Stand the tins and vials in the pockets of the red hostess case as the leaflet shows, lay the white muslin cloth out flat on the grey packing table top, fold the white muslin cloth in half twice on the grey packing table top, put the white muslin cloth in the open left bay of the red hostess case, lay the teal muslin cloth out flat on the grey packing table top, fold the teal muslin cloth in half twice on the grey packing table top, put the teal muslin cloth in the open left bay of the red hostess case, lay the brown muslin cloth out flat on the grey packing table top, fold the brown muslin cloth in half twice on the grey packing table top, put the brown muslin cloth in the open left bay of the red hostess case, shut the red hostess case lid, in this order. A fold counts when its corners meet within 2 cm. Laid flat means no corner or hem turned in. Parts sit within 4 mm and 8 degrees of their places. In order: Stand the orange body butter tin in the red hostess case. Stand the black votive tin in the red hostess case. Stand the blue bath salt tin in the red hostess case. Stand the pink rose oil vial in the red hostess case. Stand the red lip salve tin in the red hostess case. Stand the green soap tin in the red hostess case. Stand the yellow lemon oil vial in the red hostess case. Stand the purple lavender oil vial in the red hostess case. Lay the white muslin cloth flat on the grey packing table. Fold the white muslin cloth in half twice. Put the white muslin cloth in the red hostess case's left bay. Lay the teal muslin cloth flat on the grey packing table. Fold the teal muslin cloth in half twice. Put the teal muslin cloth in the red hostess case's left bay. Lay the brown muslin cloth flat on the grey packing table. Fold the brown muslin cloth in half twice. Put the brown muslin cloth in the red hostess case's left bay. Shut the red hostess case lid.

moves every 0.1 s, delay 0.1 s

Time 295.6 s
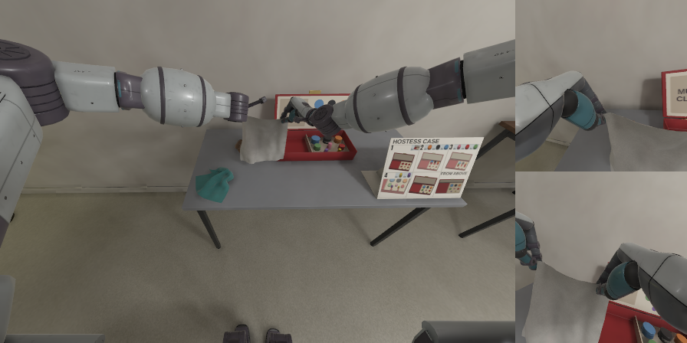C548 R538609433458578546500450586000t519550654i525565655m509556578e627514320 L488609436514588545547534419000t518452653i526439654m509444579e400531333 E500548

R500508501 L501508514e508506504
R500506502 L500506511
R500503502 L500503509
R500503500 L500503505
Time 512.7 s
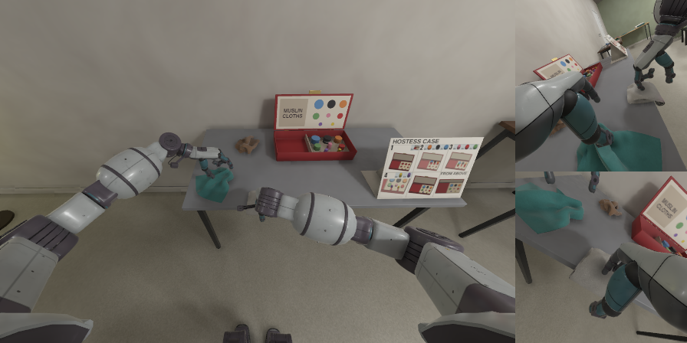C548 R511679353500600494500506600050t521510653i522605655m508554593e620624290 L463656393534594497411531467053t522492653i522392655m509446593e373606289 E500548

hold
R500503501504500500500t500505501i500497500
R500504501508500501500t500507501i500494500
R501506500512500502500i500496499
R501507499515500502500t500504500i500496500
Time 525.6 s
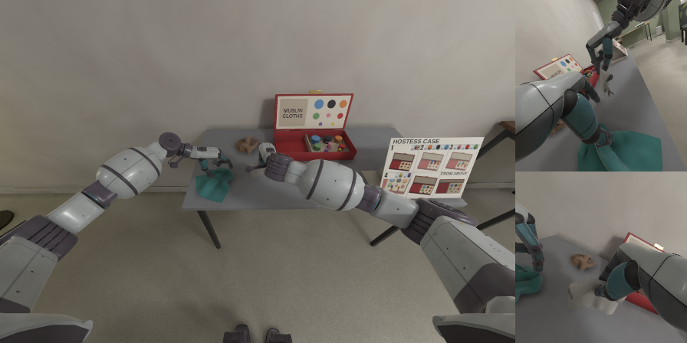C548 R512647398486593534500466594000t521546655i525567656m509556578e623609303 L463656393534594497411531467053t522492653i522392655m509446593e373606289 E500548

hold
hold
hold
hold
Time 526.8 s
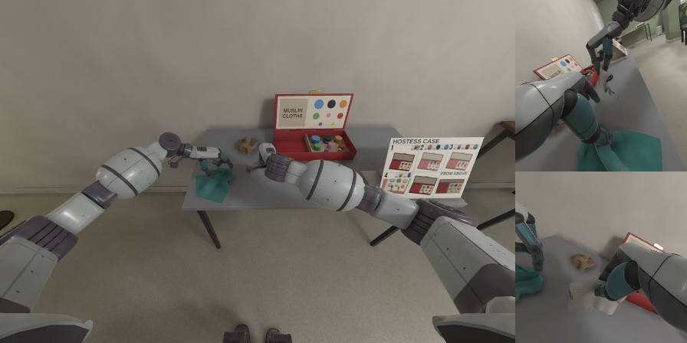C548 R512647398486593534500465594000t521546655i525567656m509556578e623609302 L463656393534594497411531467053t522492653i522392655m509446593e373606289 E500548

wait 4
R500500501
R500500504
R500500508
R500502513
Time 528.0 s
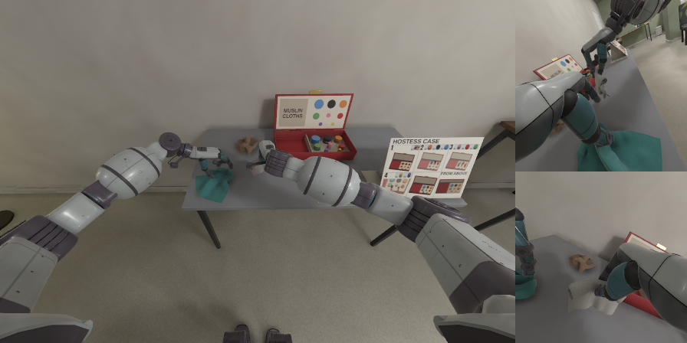C548 R512648404486593534500466594000t521546655i525567656m509556578e620608305 L463656393534594497411531467053t522492653i522392655m509446593e373606289 E500548

R500509514
R500508509502500500500
R500505507503500501500
hold
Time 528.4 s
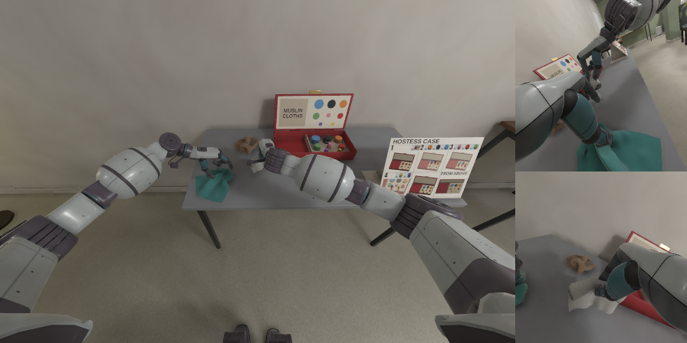C548 R512652413487592536500464593000t521546655i525567656m509556578e617609307 L463656393534594497411531467053t522492653i522392655m509446593e373606289 E500548

hold
hold
hold
hold
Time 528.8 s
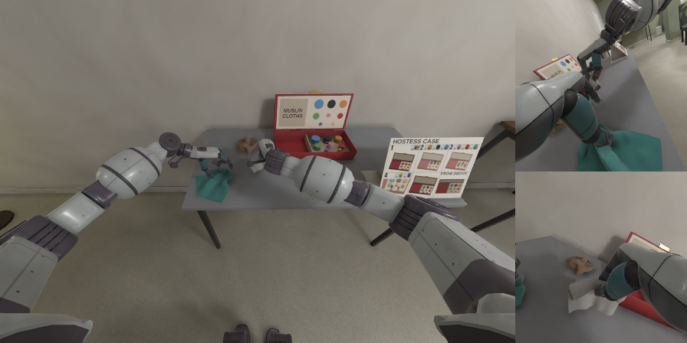C548 R512653414486592538500462593000t521546655i525567656m509556578e617610306 L463656393534594497411531467053t522492653i522392655m509446593e373606289 E500548

R500501498
R500502496501500500500
R500504493503500500500
R500505490504500500500
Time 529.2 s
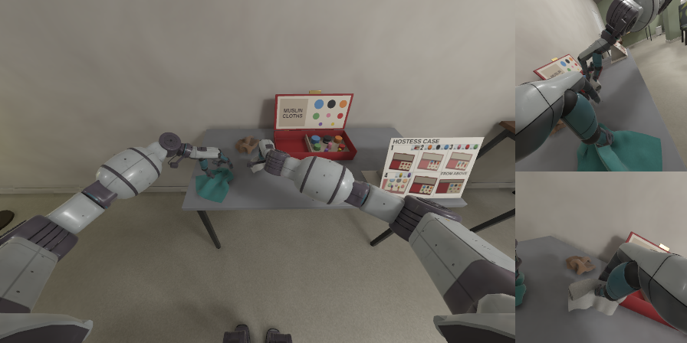C548 R512653413486592538500462592000t521546655i525567656m509556578e617610306 L463656393534594497411531467053t522492653i522392655m509446593e373606289 E500548

R500507488504500500500
R500507487504500500500
R500507486504500500500
R500506486504500500500e504507490
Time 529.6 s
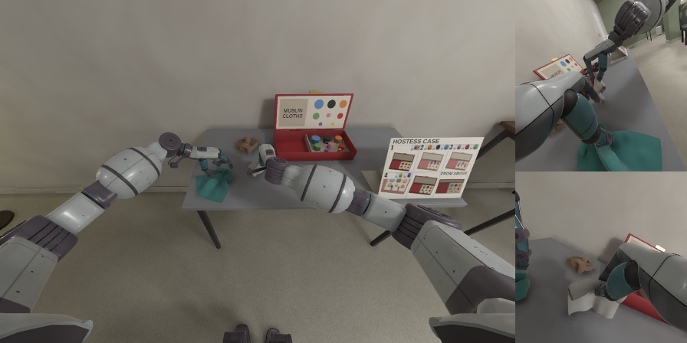C548 R512656408486589543500456590000t521546655i525567656m509556578e619614301 L463656393534594497411531467053t522492653i522392655m509446593e373606289 E500548

R500506486504500500500e504506490
R500506486505500500500e503507489
R500506486505500500500
R500507486504500500500
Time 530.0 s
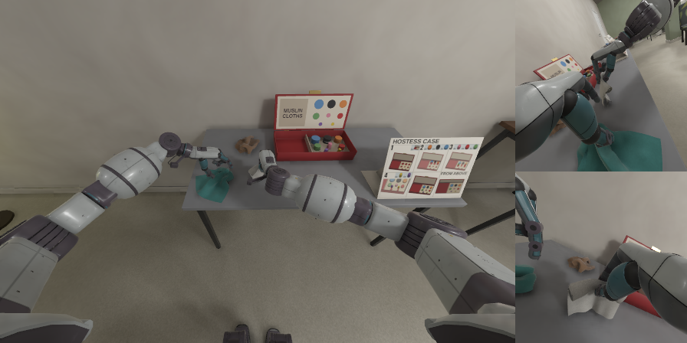C548 R512658402486586549500451587000t521546655i525567656m509556578e620617296 L463656393534594497411531467053t522492653i522392655m509446593e373606289 E500548

R500506486504500500500
R500507486504500500500
R500507486504500500500
R500507486504500500500
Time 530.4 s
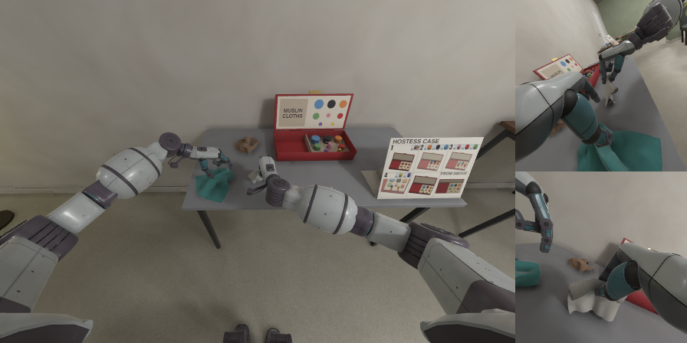C548 R512661397486583554500445584000t521546655i525567656m509556578e622621291 L463656393534594497411531467053t522492653i522392655m509446593e373606289 E500548

R500507487504500500500e502506491
R500507487504500500500
R500506489503500500500
R499505490502500500500
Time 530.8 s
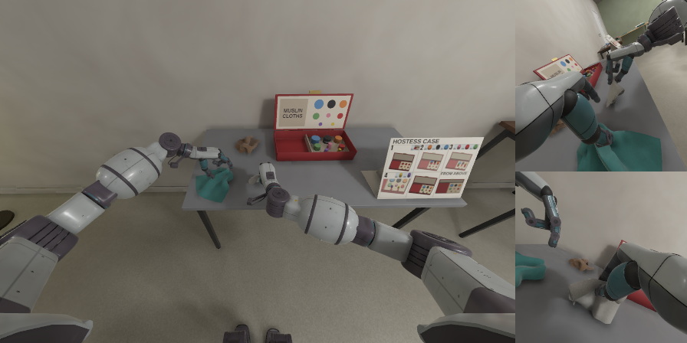C548 R512663391486580558500441581000t521546655i525567656m509556578e623624286 L463656393534594497411531467053t522492653i522392655m509446593e373606289 E500548

R500504493502500500500
R500503496
R500502498
hold
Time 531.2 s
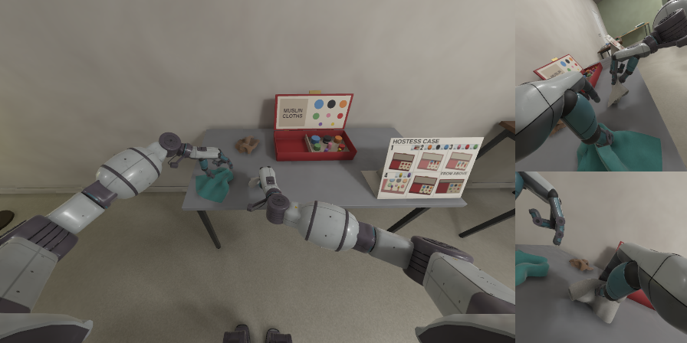C548 R512665388486578561500438579000t521546655i525567656m509556578e623626284 L463656393534594497411531467053t522492653i522392655m509446593e373606289 E500548

hold
hold
R500502498501500500500
R500503496502500500500
R500504493503500500500
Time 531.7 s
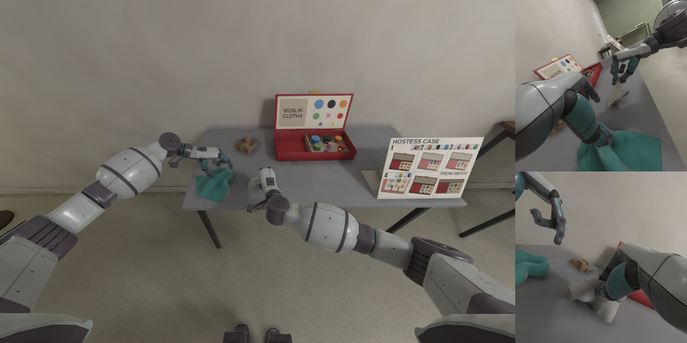C548 R512666387486578562500438578000t521546655i525567656m509556578e623626283 L463656393534594497411531467053t522492653i522392655m509446593e373606289 E500548

R500504492503500500500
R500507489503500500500
R500509488504500500500e501505492
R500509487504500500500e501504492
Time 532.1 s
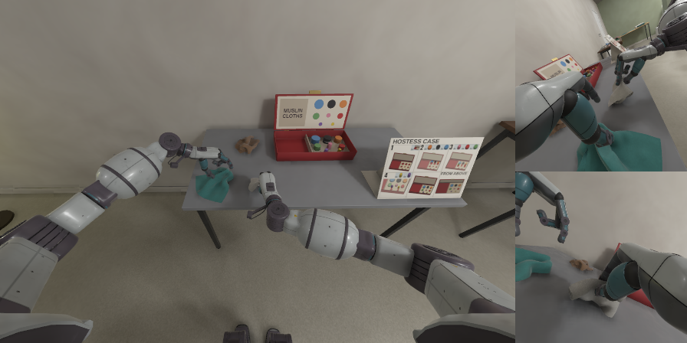C548 R512668383486575565500435576000t521546655i525567656m509556578e623628279 L463656393534594497411531467053t522492653i522392655m509446593e373606289 E500548

R500508488503500500500
R500507488503500500500
R500509488502500500500
R500508488502500500500
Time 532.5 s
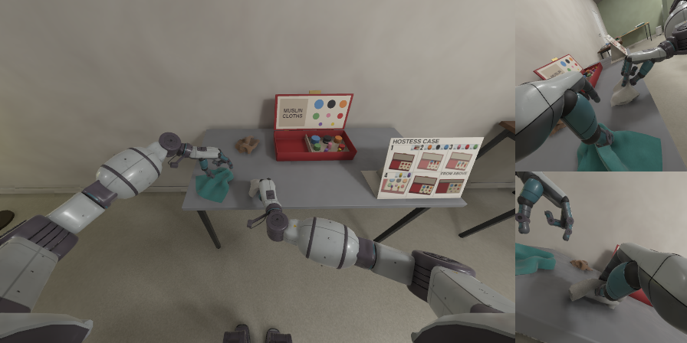C548 R512671378486572568500431572000t521546655i525567656m509556578e623630276 L463656393534594497411531467053t522492653i522392655m509446593e373606289 E500548

R500508488502500500500
R500508490
R500506492501500500500
R500504494
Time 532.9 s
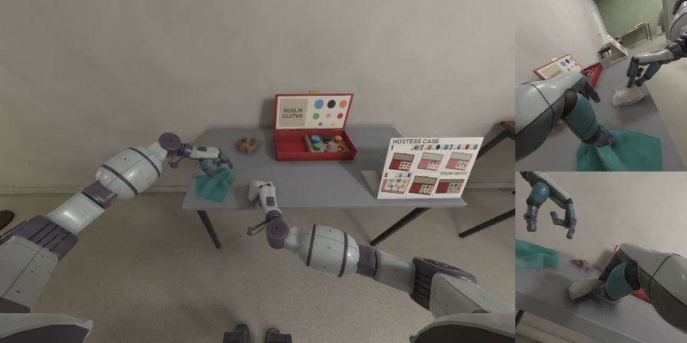C548 R512674373486570570500429571000t521546655i525567656m509556578e623632272 L463656393534594497411531467053t522492653i522392655m509446593e373606289 E500548

R500504496
hold
hold
hold
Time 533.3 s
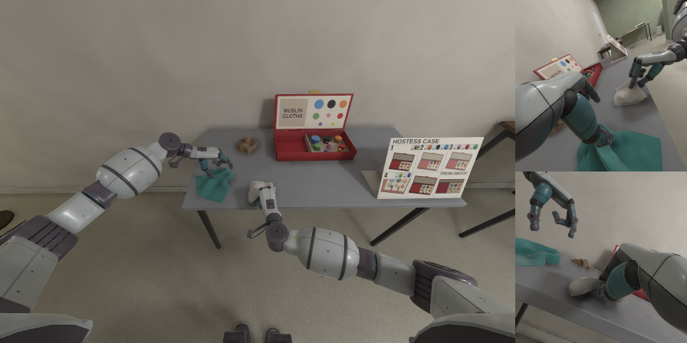C548 R512676372486570570500429571000t521546655i525567656m509556578e623633270 L463656393534594497411531467053t522492653i522392655m509446593e373606289 E500548

R500499500t501516495i501487496m500500501
R500498500t501505497i499501499m500499506
R500497499t500492499i498509499m500497510
R500496499t500488499i498515499m500499509
R500497497t500487499i498517498m500501508e502498502
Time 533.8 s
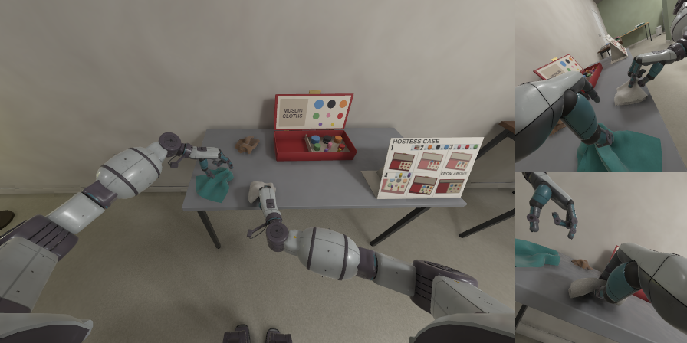C548 R511675372486570570500429571000t521543653i524570656m509553586e623633270 L463656393534594497411531467053t522492653i522392655m509446593e373606289 E500548

R500498496t500493499i499510499m500500503
R500498493t501498500i500503500m500500503
R500498490m500500502
R500499487
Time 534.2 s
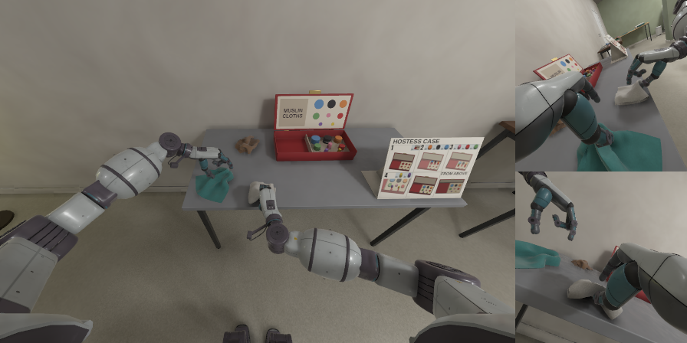C548 R512673369486570570500429571015t521533653i523583654m509554591e624632270 L463656393534594497411531467053t522492653i522392655m509446593e373606289 E500548

R500500485i500499500
R500500483e503500493
R500500482e504500493
R500497483e504500493
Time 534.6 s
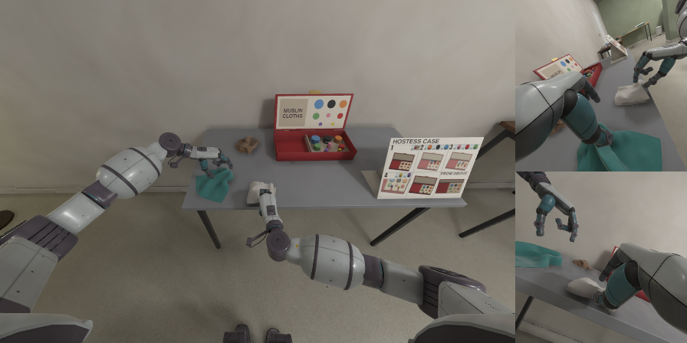C548 R512673363486570570500429571015t522534653i523583655m509554593e626633267 L463656393534594497411531467053t522492653i522392655m509446593e373606289 E500548

R500496483e504501493
R500492486e504500494
R500491488e503499495
R500489491e503498497
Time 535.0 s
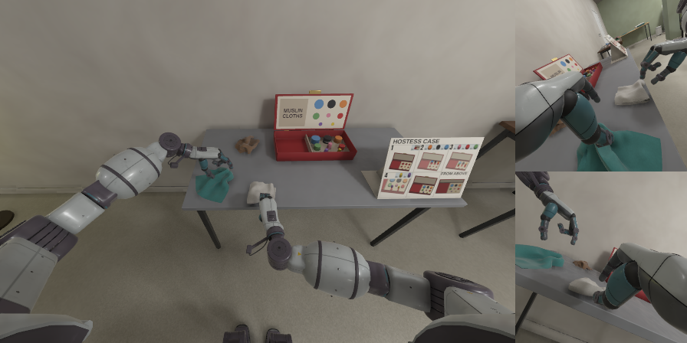C548 R511671356486570570500429571014t522534653i523582655m509554593e628633264 L463656393534594497411531467053t522492653i522392655m509446593e373606289 E500548

R500491494e502498499
R500496497
R500498499
hold
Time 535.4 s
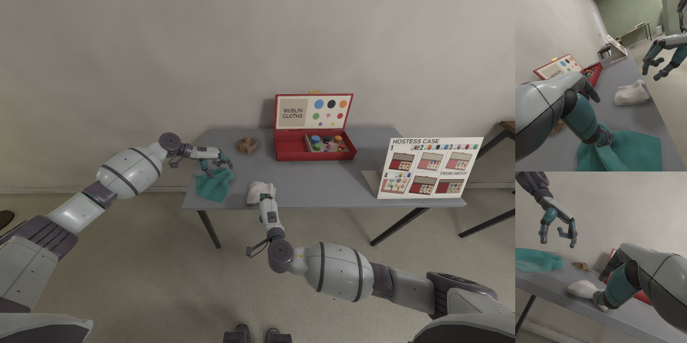C548 R512668354486570570500429571014t522534653i523582655m509554593e629632263 L463656393534594497411531467053t522492653i522392655m509446593e373606289 E500548

hold
R501500499 L502500499500502501500t500499500i500502500
R502500497501500501500 L506500499500505502500t500495500i500505500
R504500495501499501500 L510500499501508503500t500492500i500508500
R506501494501498502500 L513500498501511503500t500489500i500510500
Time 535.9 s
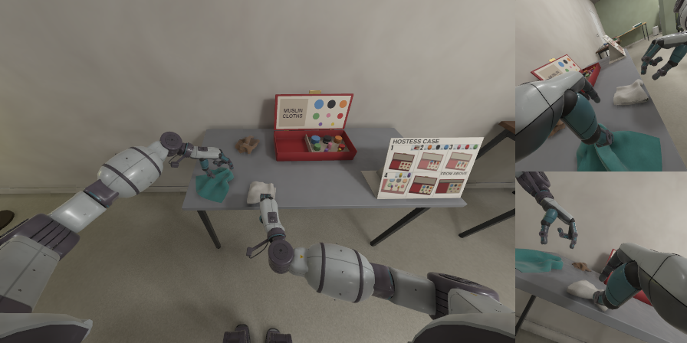C548 R512667353486569571500429570014t522534653i523582655m509554593e629632263 L464656393533594496409530471051t522491653i522394655m509446593e374606291 E500548

R507501493502498502500 L516499497500514504500t500489500i500511500
R508502491502498502500 L519500497500515505500t500490500i501511500
R508503491502497502500 L519499498501515505500t500492500i500505500
R508502492503497502500 L519501496501516505500t500498500i500504500
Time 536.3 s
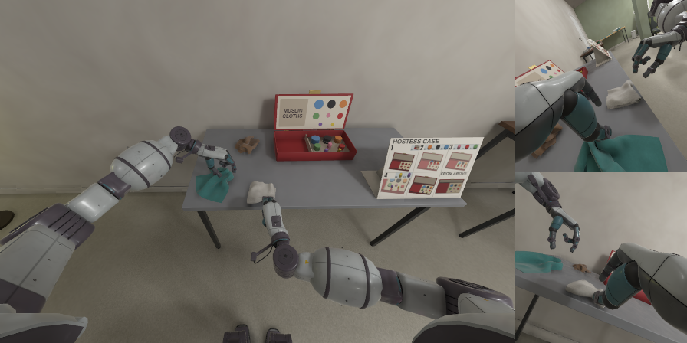C548 R514668350482567572500427568014t522534653i523582655m509554593e633630259 L470656392526596492404525489031t522478653i522407655m509446593e381606298 E500548

R508502492503497502500 L519501496501516504500t500498500
R508503492502497503500 L519501497501516504500i500504499
R509503493502498503500 L519501496502516504500t500499500i500501500e519493521
R508503493502498502500 L519500496502516504500t500499500
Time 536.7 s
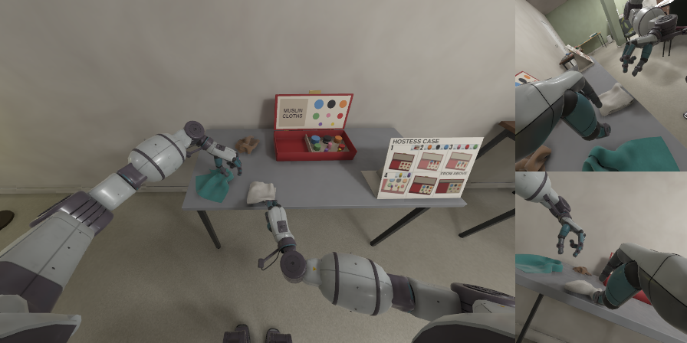C548 R518669346477564573500425566014t522534653i523582655m509554593e638628256 L478657390518598489403519512026t522474653i522411655m509446593e390605307 E500548

R508503494502497502500 L519501496502515503500
R508502494503497502500 L520501496502515503500
R508503494503497502500 L519502495503516503500
R509503494502497502500e509492498 L520502495503516502500
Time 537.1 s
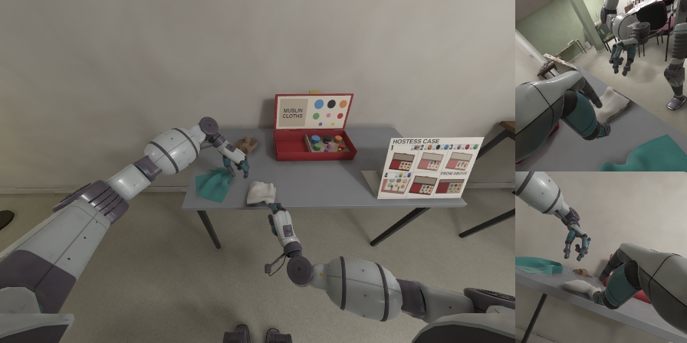C548 R521669344473561574500423564014t522534653i523582655m509554593e642625253 L485657388512599489406515532025t522474653i522411655m509446593e398602315 E500548

R509503495502498502500e508492499 L520503495503516502500
R508503495502498502500 L520503495503516503500
R508504495502497502500 L520502495504516502500
R508506495502497502500 L520505495503516502500
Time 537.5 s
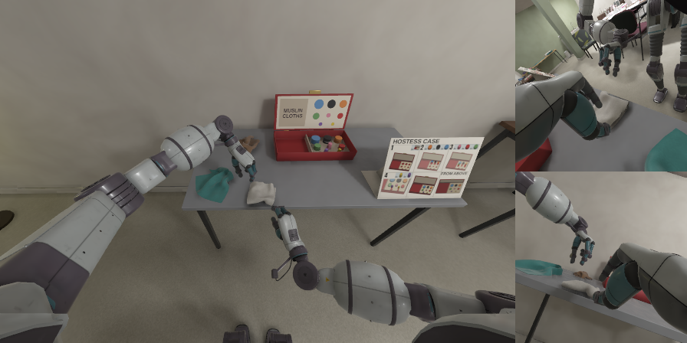C548 R524670341469558576500421561014t522534653i523582655m509554593e645622252 L493658386506599491417510554025t522474653i522411655m509446593e407601320 E500548

R508506496503497502500 L519506495503515502500
R509505496503497502500 L519506495503515502500
R509506496502497502500 L519507495503516501500
R508506496502497502500 L519508495503516501500e522495510
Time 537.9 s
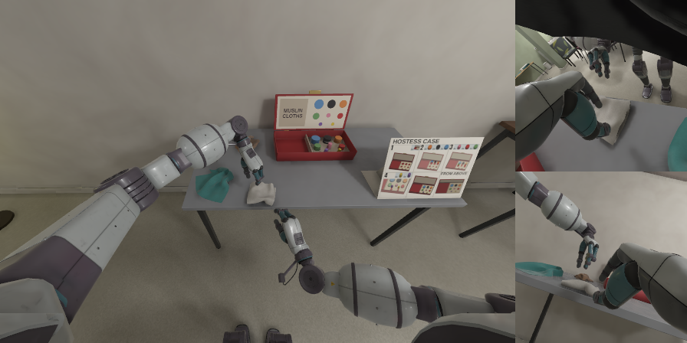C548 R528673339463553576500418557014t522534653i523582655m509554593e647620250 L502661384502600496434504575025t522474653i522411655m509446593e417600325 E500548

R508506497503497502500 L517509495503516501500
R509506497 L516512495503515501500
R507506497502498501500 L513517495501513501500
R506505498502498501500 L511519497501511500500
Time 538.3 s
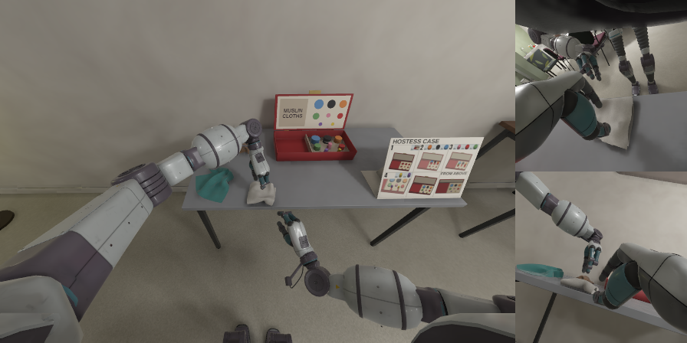C548 R531675338459550577500416555014t522534653i523582655m509554593e649618249 L509664382501600500451501587025t522474653i522411655m509446593e426599328 E500548

R505504499501498501500 L507518498501509500500
L505514498500506500500
R501501500
hold
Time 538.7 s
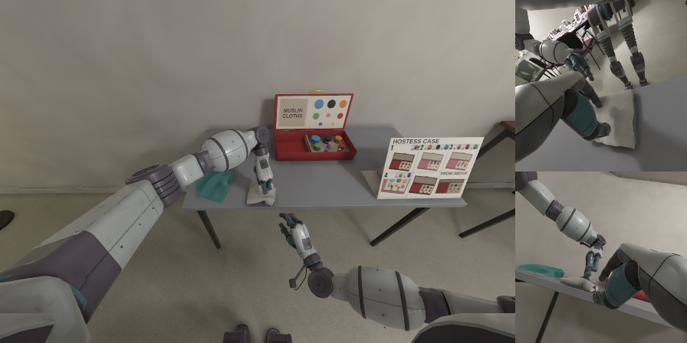C548 R533677337457548576500415553014t522534653i523582655m509554593e650617249 L513672381500600501465499594025t522474653i522411655m509446593e433601329 E500548

R500500500 L499500500
hold
hold
hold
L500506501
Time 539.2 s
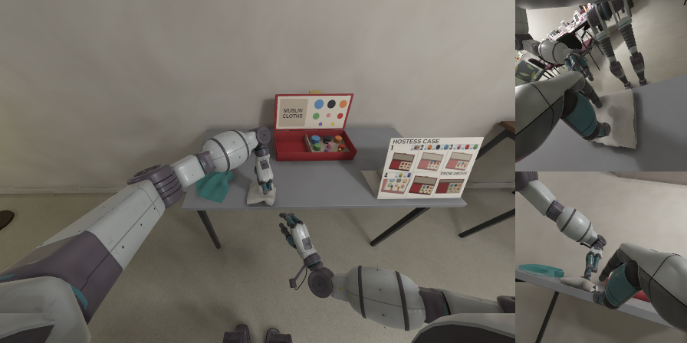C548 R534677337457548576500415553014t522534653i523582655m509554593e650617249 L513673381500600501466500594025t522474653i522411655m509446593e434601329 E500548

L500511501
L500513500
L501511500
L501510500
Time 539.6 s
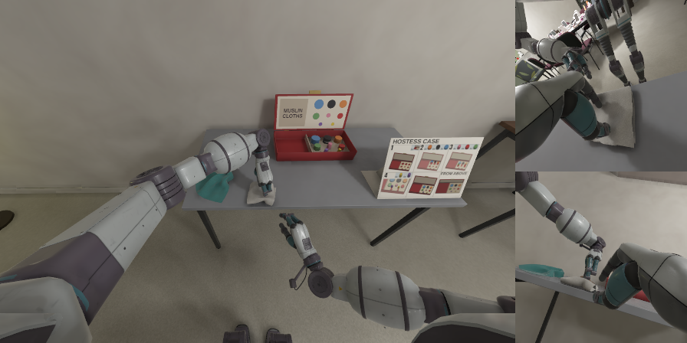C548 R534677337457548576500415553014t522534653i523582655m509554593e650617249 L513677381500600500466500594025t522474653i522411655m509446593e435602329 E500548

L500509500
L500506500
L500506500
L500506500
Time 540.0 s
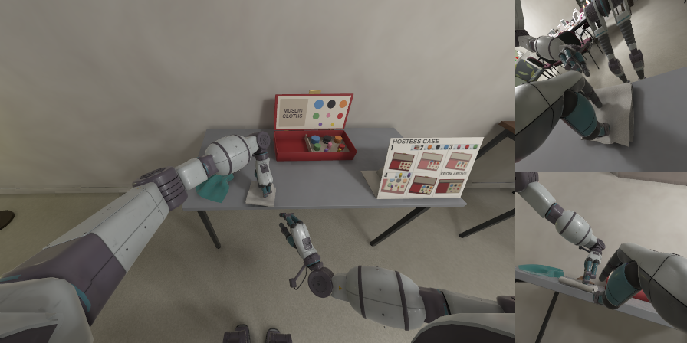C548 R534677337457548576500415553014t522534653i523582655m509554593e650617249 L513679381500600501466499594025t522473653i522411655m509446593e436603328 E500548

hold
hold
Lt499499500i500499500
L500506500499500500500
L500505500499497500500
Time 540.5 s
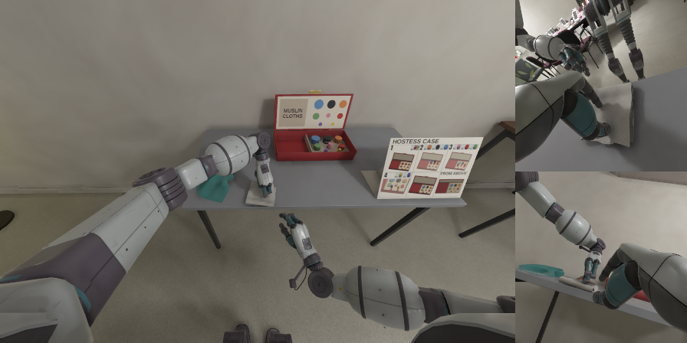C548 R534677337457548576500415553014t522534653i523582655m509554593e650617249 L513680381500600502466499594025t522474653i522411655m509446593e436603329 E500548

L500504501499494500500
L500504502499491499500
L500504502499489499500e491503497
L499504502499486499500e488503496
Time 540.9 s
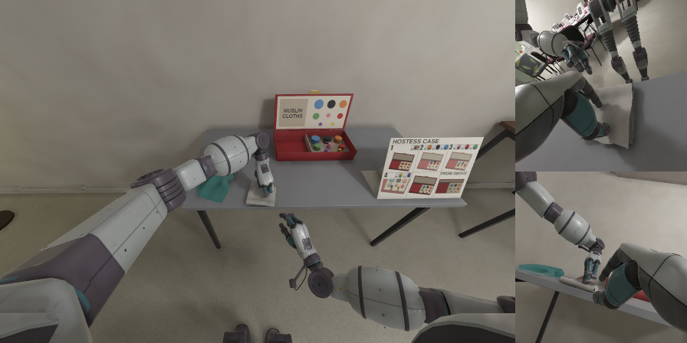C548 R534677337457548576500415553014t522534653i523582655m509554593e650617249 L513679381499600502460498592025t521473653i522411655m509446593e435604328 E500548

L498504502499483500500
L498504502499482500500t502501500
L499504502499482499500i499500500
L499504503499482499500t503502500
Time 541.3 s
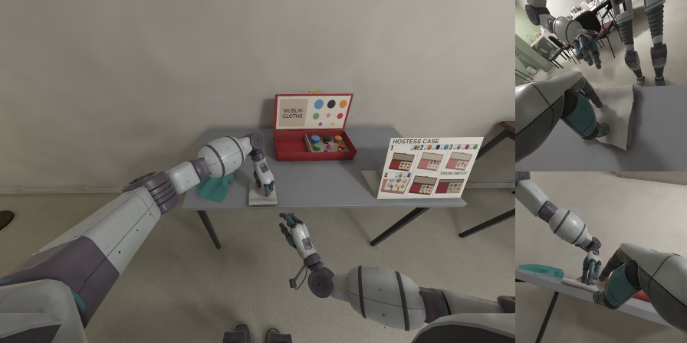C548 R534677337457548576500415553014t522534653i523582655m509554593e650617249 L514679382499600501439498579024t519472653i522410655m509446593e429606325 E500548

L499504503500482499500
L498504502500482499500t504502501
L498504502500482499500t503502501
L498504503500482499500t503502501
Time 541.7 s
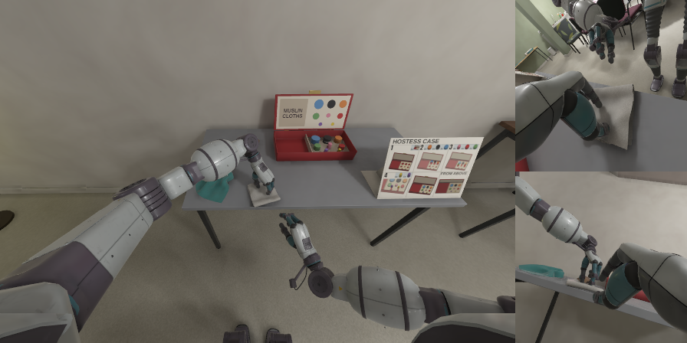C548 R534677337457548576500415553014t522534653i523582655m509554593e650617249 L513679383499600501421499561024t521473653i522410655m509446593e423609322 E500548

L498504502499482499500
L499504502499482499500
L498504502500482500500t502502501i500501500e484505490
L498504502500482499500e484504490
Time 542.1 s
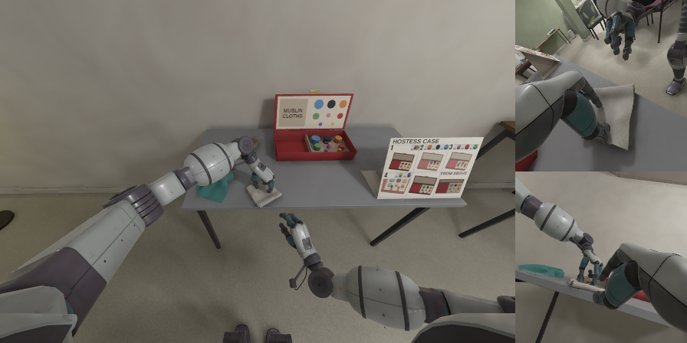C548 R534677337457548576500415553014t522534653i523582655m509554593e650617249 L513679384499600500408499539024t521473653i522411655m509446593e417612318 E500548

L498504502500482499500
L498504502500482499500t502502500
L499505501500482499500
L498505501500482499500t502502500i500499500
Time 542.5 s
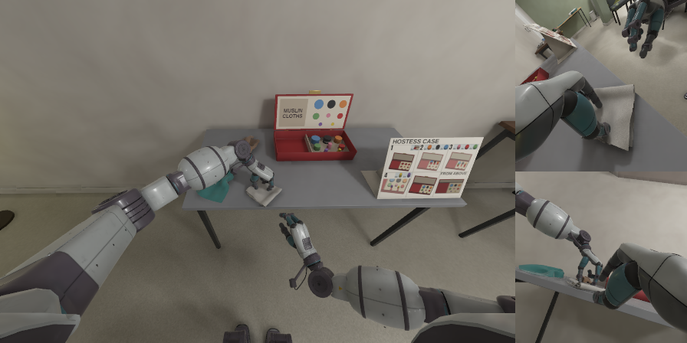C548 R534677337457548576500415553014t522534653i523582655m509554593e650617249 L513679386499600500401499514024t522473654i522411655m509446593e411613314 E500548

L498504502500482499500
L499504502500482499500
L499504502500482499500i499499500
L498504502500482499500
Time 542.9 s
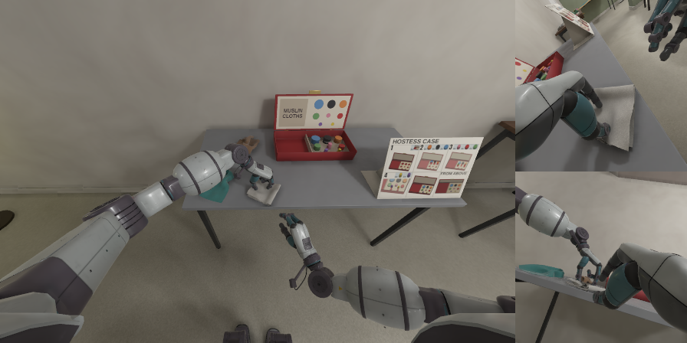C548 R534677337457548576500415553014t522534653i523582655m509554593e650617249 L513679386499600500400499491025t522474653i522411655m509446593e407615310 E500548

L498505501500484499500
L499504500501490499500t501501500
Li499498500
hold
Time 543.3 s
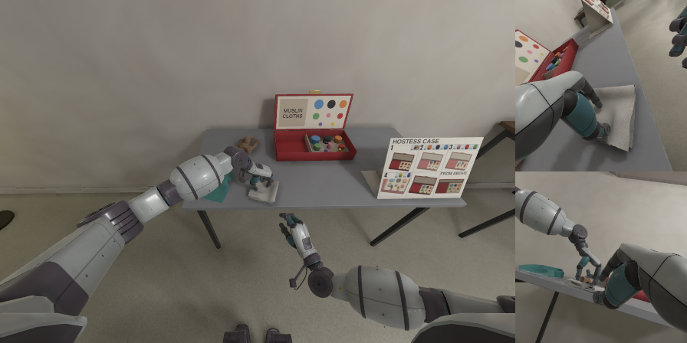C548 R534677337457548576500415553014t522534653i523582655m509554593e650617249 L513679387499600500406499467025t522474653i522411655m509446593e404617307 E500548

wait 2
Lt501499500i500501500
L500504500500498499500t500495500i500504500m500500498
L500504500500495500500t501494499i501506499m500501496
L499504499500493500500
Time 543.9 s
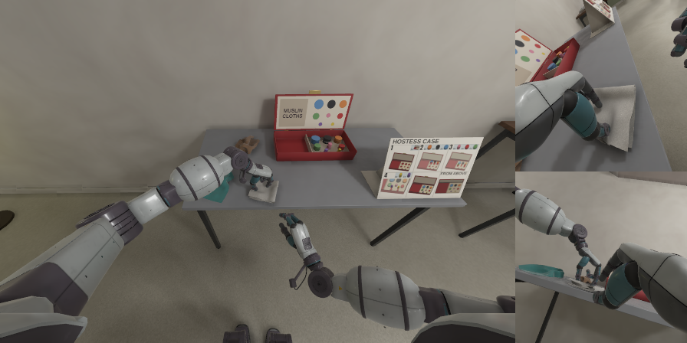C548 R534677337457548576500415553014t522534653i523582655m509554593e650617249 L513679387500600500406500466025t521474653i522412655m509446592e404617306 E500548

L499504499500491499500t500496500m500500496
L499503499500488499500t500499500i500500501m500500496
L499503498500485500500t501500501i500498501
L499504498500484500500i500499500m500500499
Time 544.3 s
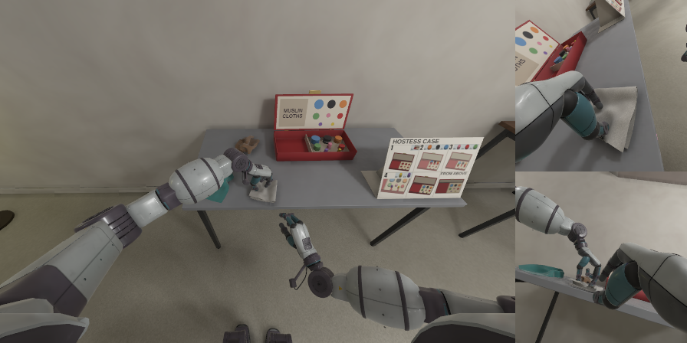C548 R534677337457548576500415553014t522534653i523582655m509554593e650617249 L513679387499600500411499454018t520469652i523416654m509446587e403619304 E500548

L499504498500484500500m500500502
L499504499500484500500m500500503
L500504499501484500500m500500503
L499504498501483500500m500500502e502511489
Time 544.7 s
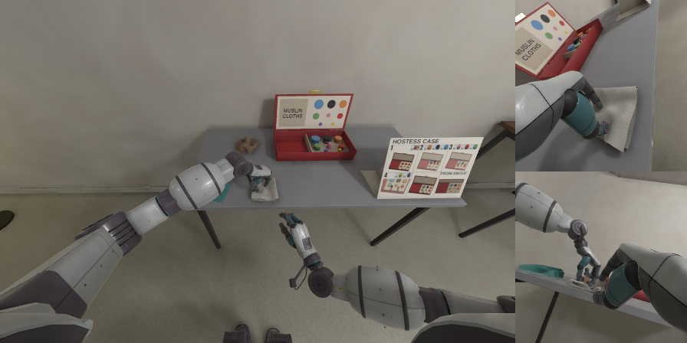C548 R534677337457548576500415553014t522534653i523582655m509554593e650617249 L512679387499600499425499434018t520469653i523415654m509446588e403623300 E500548

L499504497501483500500m500500502
L499504498500484500500
L499504498500484500500
L499505498501484500500m500499501
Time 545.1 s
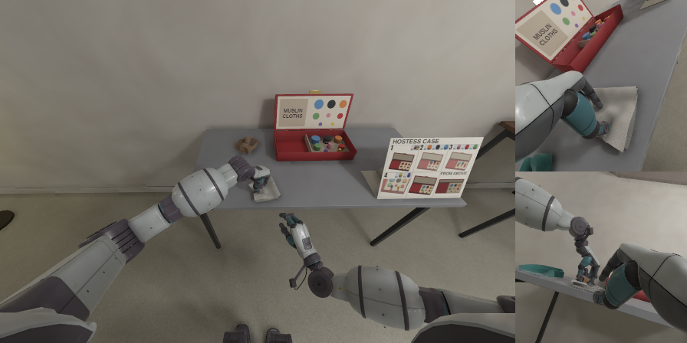C548 R534677337457548576500415553014t522534653i523582655m509554593e650617249 L512679386500600499442499419018t520469653i523415654m509446590e405627297 E500548

L500504498501483500500
L499505498500483500500
L499505498500484500500
L499505497501484501500i499500501
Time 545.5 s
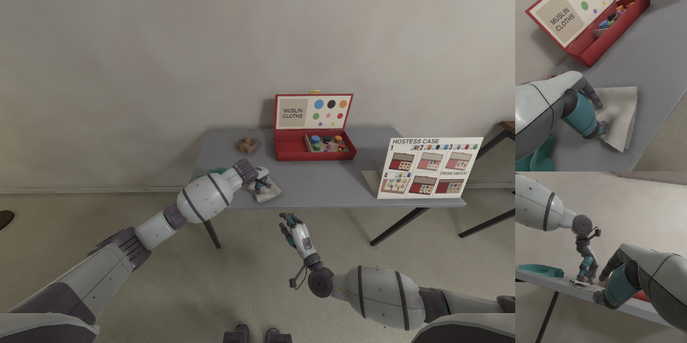C548 R534677337457548576500415553014t522534653i523582655m509554593e650617249 L512679386501600499463499407018t520469653i523415654m509446591e409632293 E500548

L500505495501483501500m500500501
L500505493501483501500
L499505493500483501500i500501500
L499506493500483501500
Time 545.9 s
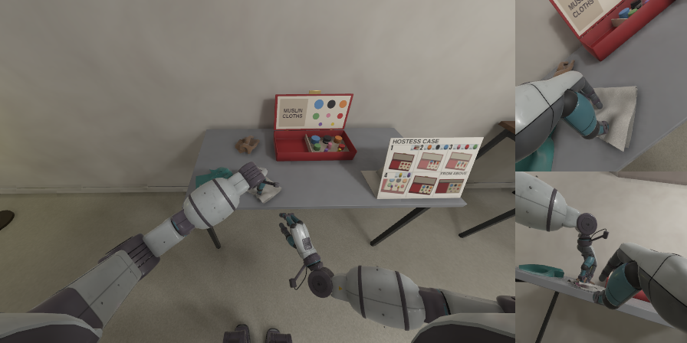C548 R534677337457548576500415553014t522534653i523582655m509554593e650617249 L512679384501600499486500401018t520468653i522414655m509446592e415637289 E500548

L499506493500483501500t501501501
L499506493500483501500e516509494
L500506493500482501500e517508496
L499506493499482501500t501502500i500502500e519509495
